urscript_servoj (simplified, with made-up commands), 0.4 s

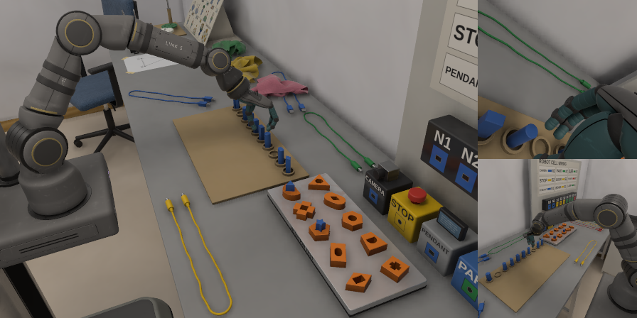R joints -26 31 -27 91 -12 30 41, 599 5 86, -1 -1 -100, 90 -44 -1, 26, tips 12 20 104, 20 58 106, 6 59 105. Torso joints 525. Base. Camera 247 -883 635, 25 79 -56, 93 -35 -7
servoj([-0.4514, 0.5453, -0.4664, 1.5862, -0.2011, 0.5191, 0.7144])
rq_move(173)
set_thumb([0.012, 0.020, 0.104])
set_index([0.020, 0.058, 0.106])
set_middle([0.006, 0.059, 0.105])
set_torso([0.525])
set_base([0.000, 0.000, 0.0000])

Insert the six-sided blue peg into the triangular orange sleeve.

servoj([-0.5070, 0.6239, -0.2843, 1.4323, -0.1821, 0.5210, 0.5723])
rq_move(174)
set_index([0.021, 0.059, 0.106])
set_middle([0.006, 0.058, 0.106])
